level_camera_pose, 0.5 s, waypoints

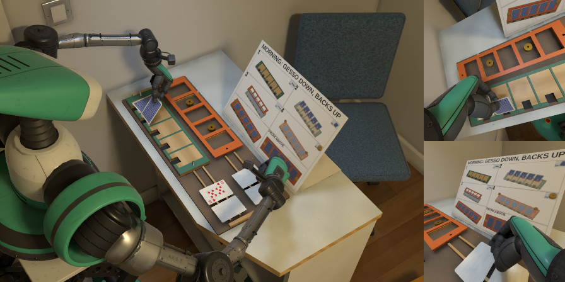R 168 1271 1027, -34 77 55, 65 -23 72, 0, tips 21 44 80, 17 48 125, 6 44 74, -10 40 66, -23 39 59. L -176 1230 1291, -31 83 -47, -61 -55 -57, 0, tips 15 -42 123, 17 -53 125, 6 -45 63, -10 -43 56, -22 -41 51. Base. Camera 2099, 1 74 67, 100 -1 0
R542818507466577555565477572000t500500500i500500500m500500500r500500500l500500500 L456807573469583453439445443000t500500500i500500500m500500500r500500500l500500500 B500500500

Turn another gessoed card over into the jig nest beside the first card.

R542818507466576555566477572000t501500501i500501500l500499500 L456809573469583453439445443000t501493497i501510496r501501501l500499500
